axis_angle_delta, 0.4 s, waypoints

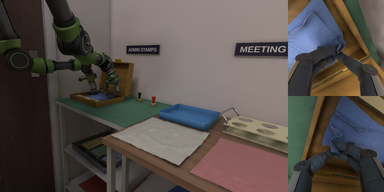R 618 87 818, 8 17 -98, -50 86 11, 0, tips 0 -7 143, 12 7 145, -12 10 146. L 626 269 819, 33 -2 -94, 64 74 21, 0, tips 0 7 143, 12 -7 145, -12 -9 145. Camera -72 -728 1052, 77 60 -21, 62 -78 5

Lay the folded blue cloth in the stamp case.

right position: 0.6 -0.4 0.2; rotation: 0.36 0.89 0.30 0.2; gripper: 2.7; thumb: 0.0 -1.5 0.3; index: 0.0 1.4 0.2; middle: 0.0 1.2 0.1
left position: 0.6 0.1 0.3; rotation: 0.03 0.92 -0.38 0.1; gripper: 2.6; thumb: 0.0 1.5 0.3; index: 0.0 -1.4 0.2; middle: 0.0 -1.2 0.1
